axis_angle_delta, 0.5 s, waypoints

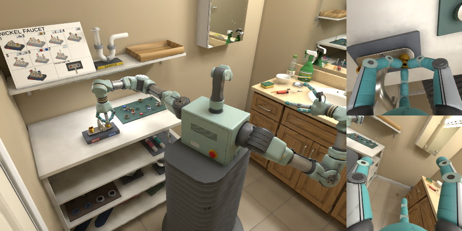R 397 -249 293, 29 95 -9, 95 -30 -4, 142, tips 0 -82 147, 71 41 147, -71 41 147. L -191 619 74, 3 1 -100, 100 6 3, 13, tips 0 16 133, 12 -7 133, -12 -7 133. Base. Camera -793 -466 861, 63 56 -54, 66 -75 -1

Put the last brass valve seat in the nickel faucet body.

right position: 0.0 0.0 0.0; rotation: 0.71 -0.70 0.01 0.1
left position: 0.0 0.0 0.0; gripper: 1.7; thumb: 0.0 0.3 0.0; index: 0.2 -0.1 0.0; middle: -0.2 -0.2 0.0
base: 0.0 0.0 0.0
